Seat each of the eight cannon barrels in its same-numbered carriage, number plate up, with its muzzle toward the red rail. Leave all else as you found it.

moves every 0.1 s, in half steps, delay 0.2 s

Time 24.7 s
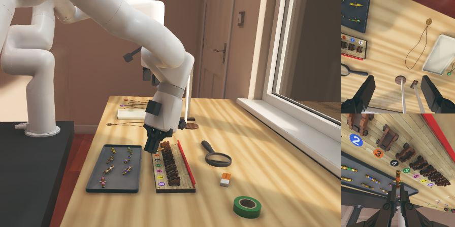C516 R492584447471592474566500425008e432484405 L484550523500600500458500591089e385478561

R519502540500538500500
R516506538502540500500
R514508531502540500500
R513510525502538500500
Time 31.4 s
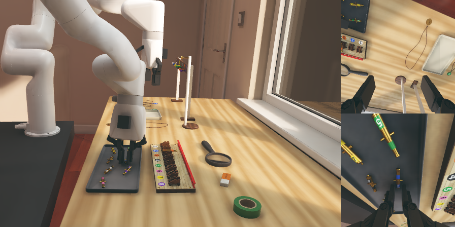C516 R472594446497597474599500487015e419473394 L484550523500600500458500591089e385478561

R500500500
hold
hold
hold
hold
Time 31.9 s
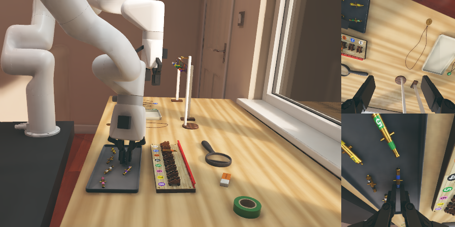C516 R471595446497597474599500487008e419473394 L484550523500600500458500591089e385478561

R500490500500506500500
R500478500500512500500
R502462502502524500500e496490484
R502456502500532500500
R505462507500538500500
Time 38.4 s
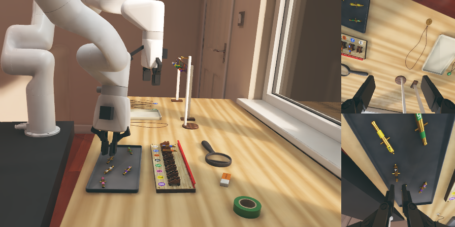C516 R459589446496597474599500484015e416469386 L484550523500600500458500591089e385478561

hold
hold
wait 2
R500510498
R500520498
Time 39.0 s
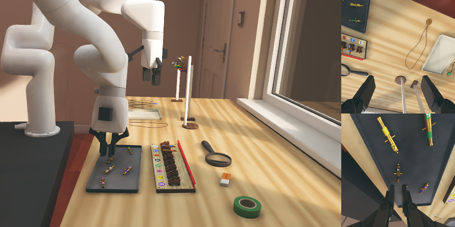C516 R459589445497597474599500487015e416469386 L484550523500600500458500591089e385478561

R500524498
R502520500
R502514500
R500510500
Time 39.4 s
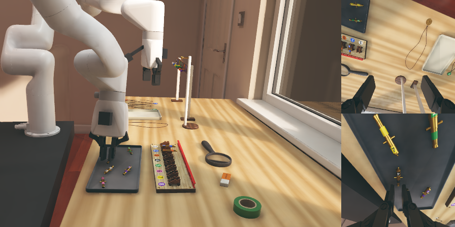C516 R459593445497597474599500487015e416470388 L484550523500600500458500591089e385478561

hold
hold
hold
R500500500500500500485
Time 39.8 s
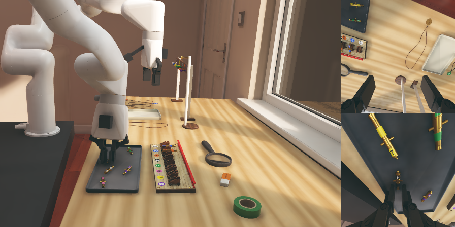C516 R459595445497597474599500487015e416471389 L484550523500600500458500591089e385478561

hold
hold
hold
hold
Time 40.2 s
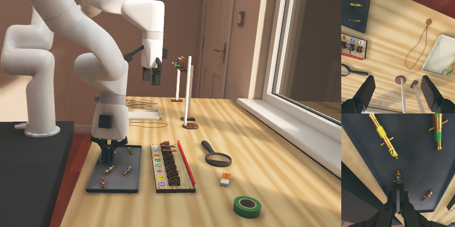C516 R459595445497597474599500487005e416471389 L484550523500600500458500591089e385478561

hold
R500490500500496500500
R500476500500488500500
R502462500500476500500
R504458500498466500500
R506464501498460500500
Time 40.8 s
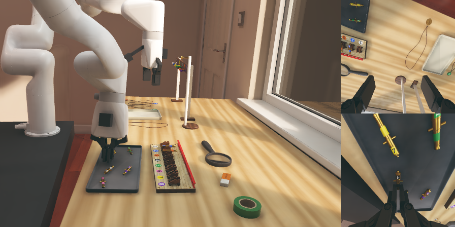C516 R459592445498597475600500491005e416470388 L484550523500600500458500591089e385478561

R512476503500460500500
R518488502500460500500
R529494503500460500500e498500500
R535498506498460500500
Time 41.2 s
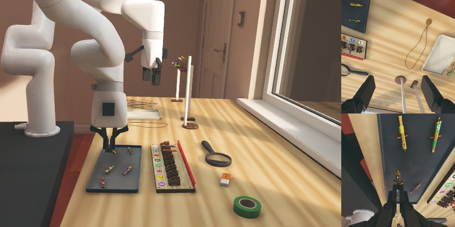C516 R460585445504597474598500517005e417467382 L484550523500600500458500591089e385478561

R541498507500460498500
R549500508500460498500
R555500508500458500500
R561500509500460500500
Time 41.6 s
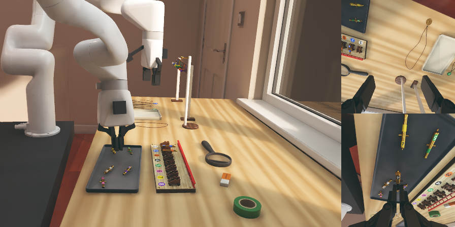C516 R467584446512596476589500545005e418467383 L484550523500600500458500591089e385478561

R568498510502460498500
R568500512500460498500
R568500512500460500500
R570500510500460500500
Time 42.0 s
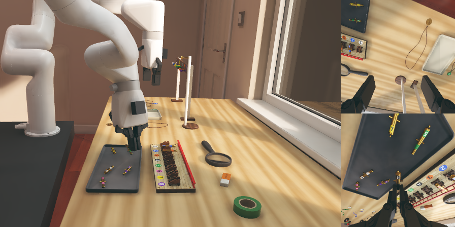C516 R480584448518596481572500569005e420468385 L484550523500600500458500591089e385478561

R570500510502460500500
R561502509502458500500e516510514
R559500509502458500500
R551500508500460498500
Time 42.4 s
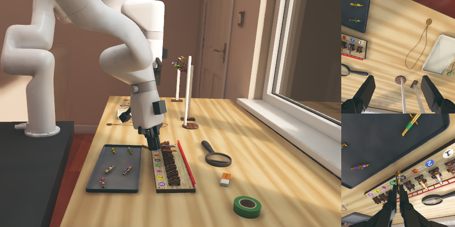C516 R494584451523596486549501587005e424470389 L484550523500600500458500591089e385478561

R547504509500460498500
R535508508502460500500
R532510502502460500500
R522508501502464500500
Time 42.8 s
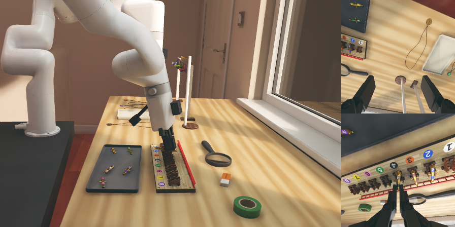C516 R506585453527596495517501598005e429472391 L484550523500600500458500591089e385478561

R514508502500470500500
R508506503500478500500
R504504502500488500500
R500500500502494500500
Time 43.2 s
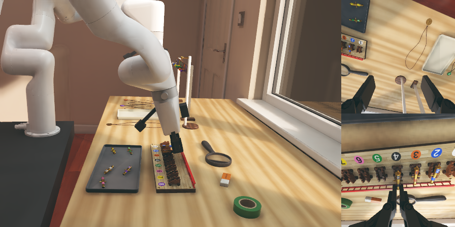C516 R510587454527596501493500600005e433473390 L484550523500600500458500591089e385478561

hold
R502500500500500500500
hold
hold
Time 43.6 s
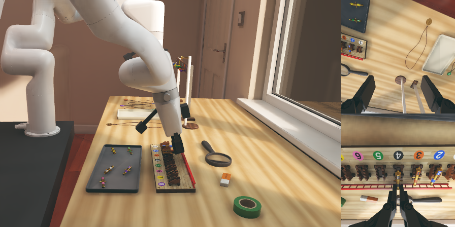C516 R511587454527596503489500599005e433473390 L484550523500600500458500591089e385478561

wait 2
R500504500
R498508502
R498512502
R498510502
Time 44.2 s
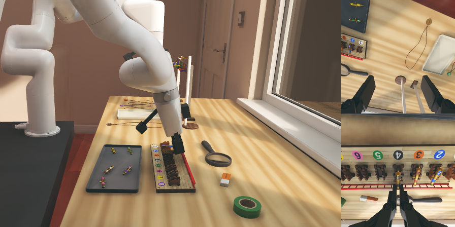C516 R511588454527596503489500599005e433473391 L484550523500600500458500591089e385478561

hold
R500504500
R500504500
R500502500500500498510
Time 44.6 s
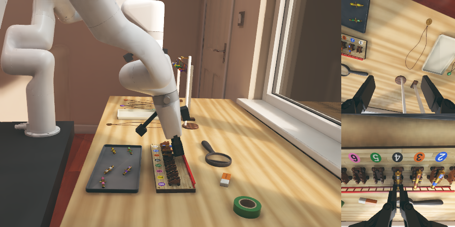C516 R511589454527596503489500599005e433474391 L484550523500600500458500591089e385478561

R500500500500500498509
hold
hold
hold
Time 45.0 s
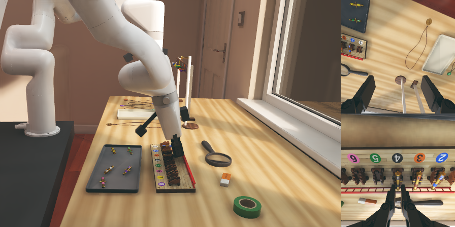C516 R510590454528596503489500599015e433474392 L484550523500600500458500591089e385478561

hold
R500490500500504500500
R500482498500510500500
R500478500502522498500
R496484496500532498500
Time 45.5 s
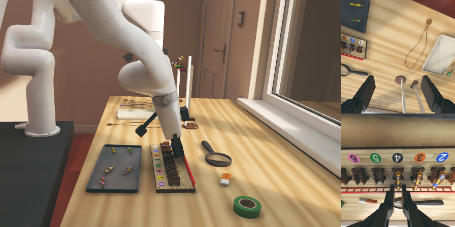C516 R511588454528596502491500600015e433473391 L484550523500600500458500591089e385478561

R489486493500536498500
R484488484500538498500e476498503
R475494473498540498500
R464498470498538498500
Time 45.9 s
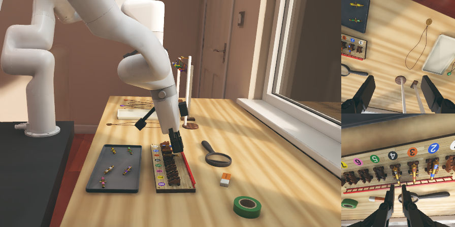C516 R510585453529596497510500599015e430473391 L484550523500600500458500591089e385478561

R453500461498538498500
R444500452498538498500
R437500445498538498500
R433500439498540498500
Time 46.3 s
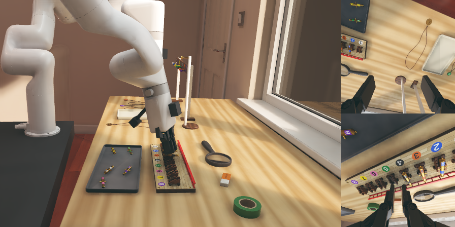C516 R501584445528595488541500591015e424469387 L484550523500600500458500591089e385478561

R428500436498540498500
R424500434498538498500
R424500434496538498500
R426500436496538498500
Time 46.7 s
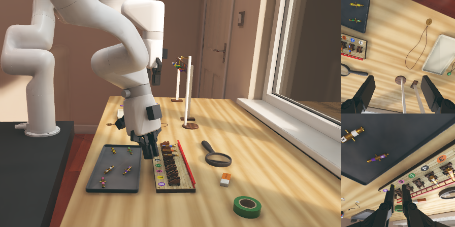C516 R487584433525595480565499576015e423464373 L484550523500600500458500591089e385478561

R433504443498538500500
R440508447498538500500
R447512458496538500500
R458514465496538500500
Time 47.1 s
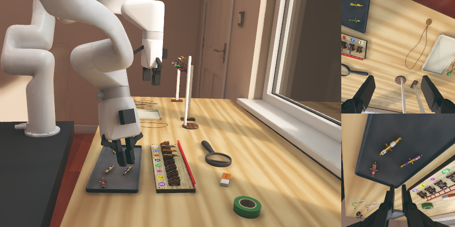C516 R472585420519594473583499556015e425462360 L484550523500600500458500591089e385478561

R469516473496536500500
R478514480498530500500
R487510489498520500500
R493506493498512500500
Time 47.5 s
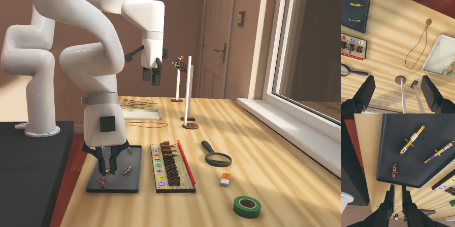C516 R464588413512594467595500532015e425462359 L484550523500600500458500591089e385478561

hold
hold
hold
hold
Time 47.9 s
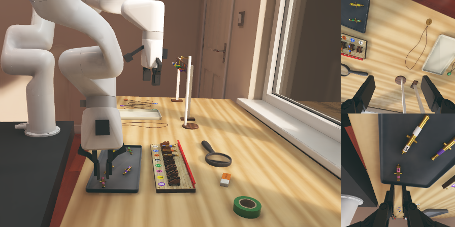C516 R463589412509593465597500525015e425462360 L484550523500600500458500591089e385478561

hold
R502510498504500502500
R502520498506500501500
R502526496504500502500
R500522500504500500500
R502516498502500500500
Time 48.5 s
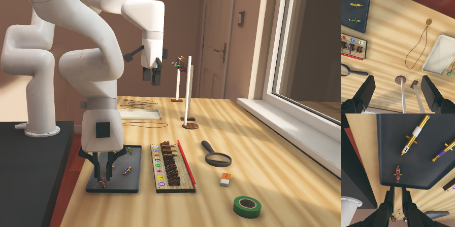C516 R463591412508594467597500525015e425462361 L484550523500600500458500591089e385478561

R500508498
hold
R498502500
R500502500500500500485
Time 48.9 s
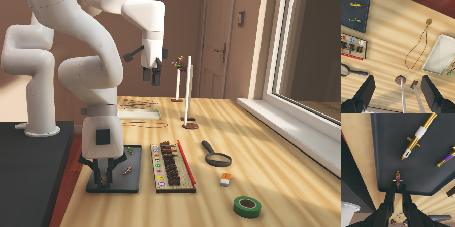C516 R463594411508594468597500525015e424462364 L484550523500600500458500591089e385478561

hold
hold
R500500500
hold
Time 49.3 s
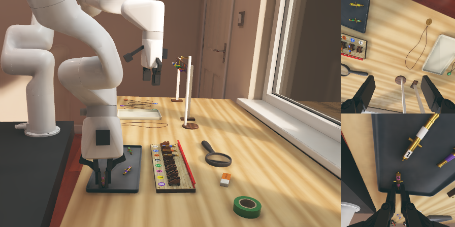C516 R463595411508594468597500525005e424462364 L484550523500600500458500591089e385478561

hold
R500488500500494500500
R500476500500488500500
R502464502500478500500e520498443
R504458504500468500500
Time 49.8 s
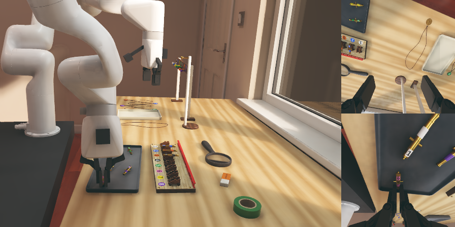C516 R463593411509594468596500528005e425462363 L484550523500600500458500591089e385478561

R513464507500462500500
R519476508498462500500
R528486513498462500500
R538492520500462500500
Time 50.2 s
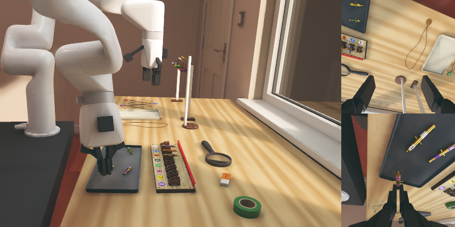C516 R465585412517594472585500552005e429462350 L484550523500600500458500591089e385478561

R549498525500462498500
R558500528500462498500
R566500531500460500500
R572500534500460500500
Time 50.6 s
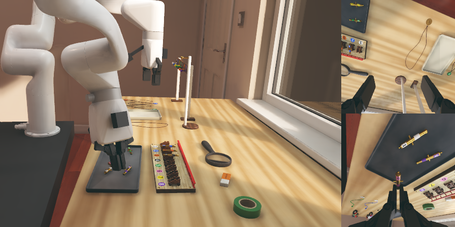C516 R475584417524594477568500573005e428462354 L484550523500600500458500591089e385478561

R577500538502462498500
R579500539502462498500
R579500537502462500500
R575500536502460500500
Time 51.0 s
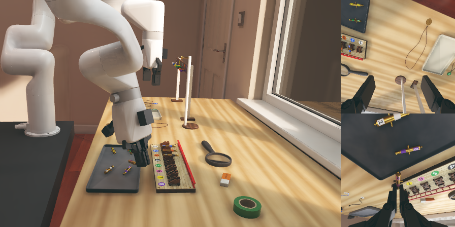C516 R488584424529594483548501588005e426462363 L484550523500600500458500591089e385478561

R568502532502460498500
R562506531502460498500
R552508528502462500500
R543510521502462500500
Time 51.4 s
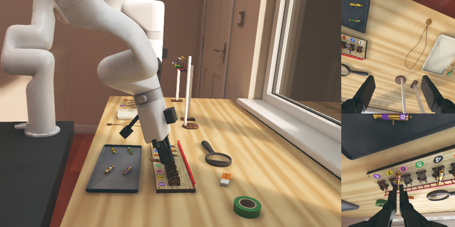C516 R505585432533594493517501598005e425466379 L484550523500600500458500591089e385478561

R532510516502466500500
R523508511502470500500
R513506509502480500500
R506504503502488500500
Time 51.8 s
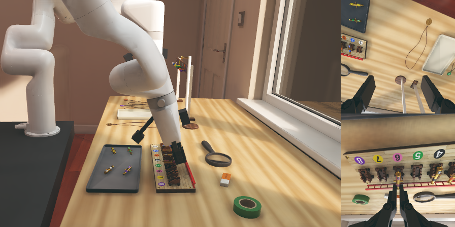C516 R512587436534594502493501600005e430468382 L484550523500600500458500591089e385478561

R500502502
hold
hold
hold
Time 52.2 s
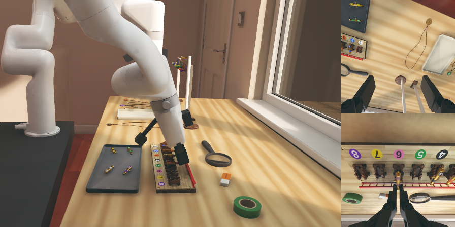C516 R513587436534594505487500599005e431468382 L484550523500600500458500591089e385478561

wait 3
R500504500
R500508500
R498510500
R498510500500500498500e495504513
Re495504513
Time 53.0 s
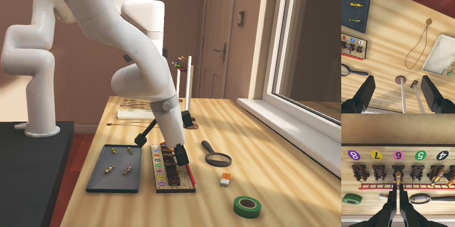C516 R513588436533594504487500599005e431469383 L484550523500600500458500591089e385478561

R500504500
R500502500
R500502500500500500510
R500500500500500500509
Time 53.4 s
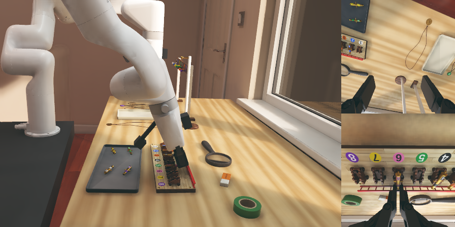C516 R513589436534594504487500599005e430469385 L484550523500600500458500591089e385478561

hold
hold
hold
hold
R500490500500504500500
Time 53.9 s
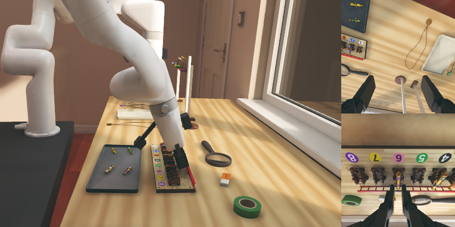C516 R513589436534594504487500599015e430469385 L484550523500600500458500591089e385478561

R500480500500510502500
R500476502500522502500
R496484500498532502500
R491488505498536502500
R487490510500536502500
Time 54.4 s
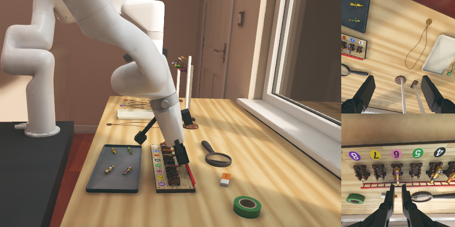C516 R513586436534594501498500600015e428468384 L484550523500600500458500591089e385478561

R480494514500538502500
R470498522500538502500
R463498526500538502500e476510523
R455500531500536502500
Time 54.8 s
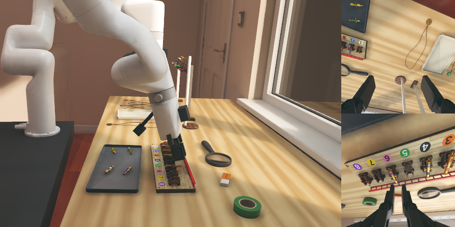C516 R509584438531595492525500597015e425469386 L484550523500600500458500591089e385478561

R448500538500536502500
R444500541500538504500
R439502545500536504500
R437502547500536502500
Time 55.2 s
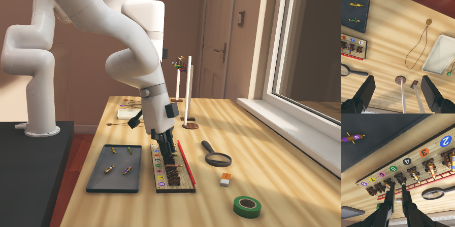C516 R500584445527595485550499587015e421471390 L484550523500600500458500591089e385478561

R439502545500536502500
R442500543500538502500
R446504538500538502500
R450508536502536502500e481520526
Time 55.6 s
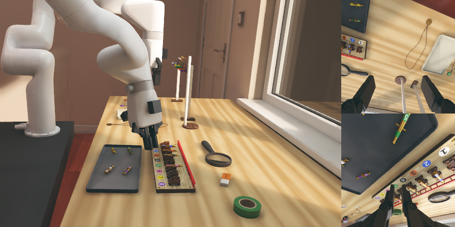C516 R488584454521596480569500573015e418473394 L484550523500600500458500591089e385478561

R459512529502536502500
R468516524502536502500
R476516519502532502500
R481514512502528502500
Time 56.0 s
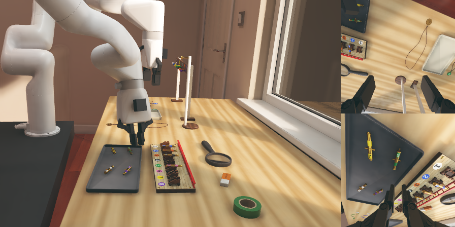C516 R477586461514596476587500549015e414478400 L484550523500600500458500591089e385478561

R491510507502520502500
R494506505500512500500
hold
hold
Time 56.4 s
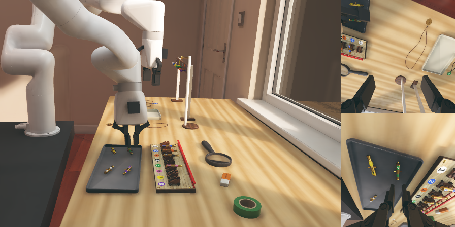C516 R474589464509597476594500533015e413480402 L484550523500600500458500591089e385478561

hold
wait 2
R500512500
R500520500
R500526498
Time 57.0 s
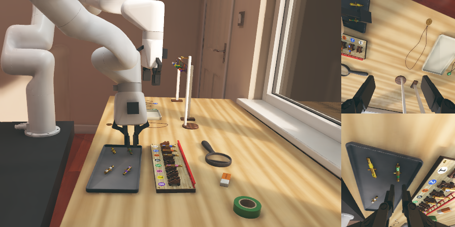C516 R474589464508596475595500531015e413480403 L484550523500600500458500591089e385478561

R502518500
R502516500
R498510500
hold
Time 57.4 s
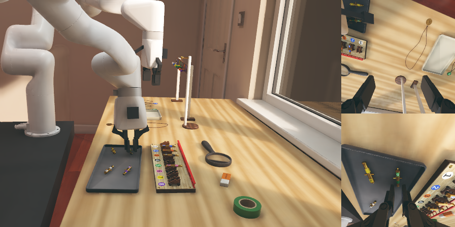C516 R474594464508596475595500531015e414482405 L484550523500600500458500591089e385478561

R500500500
hold
R500500500502498500485
R500500500
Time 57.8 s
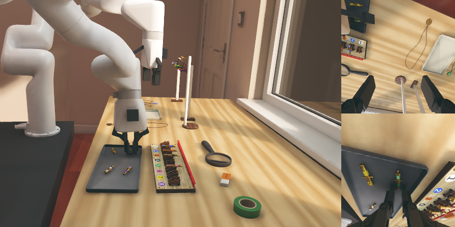C516 R474595464508596475595500531015e414482405 L484550523500600500458500591089e385478561

R500500500500500500500
hold
hold
hold
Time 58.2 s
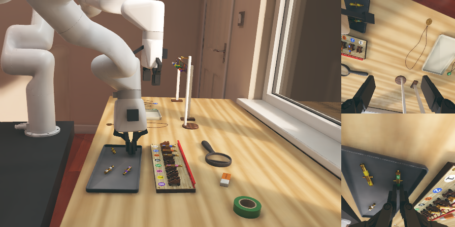C516 R474594464509597476595500532005e414482405 L484550523500600500458500591089e385478561

R500490500500494500500
R500478500500488500500e495490489
R502462502500476500500e494482479
R504458498498466500500e497478474
R511462495500462500500
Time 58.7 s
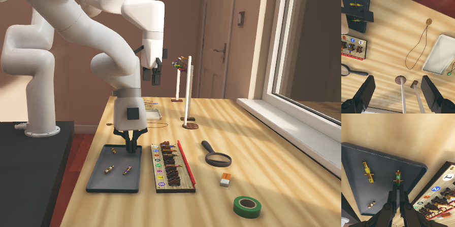C516 R474591464510597476593500538005e413480402 L484550523500600500458500591089e385478561

R517476492498460500500
R528488485498460500500
R536492484500460500500
R546498477500460500500
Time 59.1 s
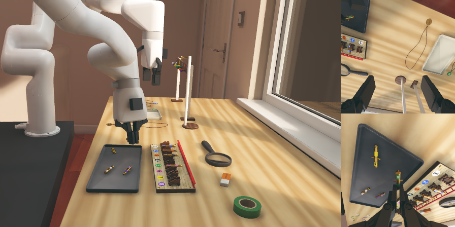C516 R477585463516596479578500562005e414475397 L484550523500600500458500591089e385478561

R551500474500460500500
R559500469500460498500
R565500466502460498500
R565500466502460500500e520492486
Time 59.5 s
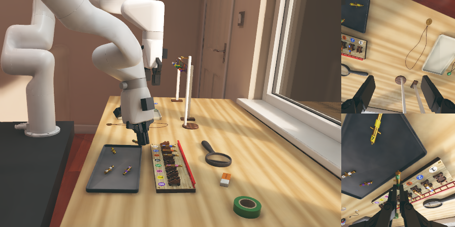C516 R486584458521596484557501582005e419473393 L484550523500600500458500591089e385478561

R565500466500460500500
R561500469500460500500
R557506469500460500500
R547508474502460498500
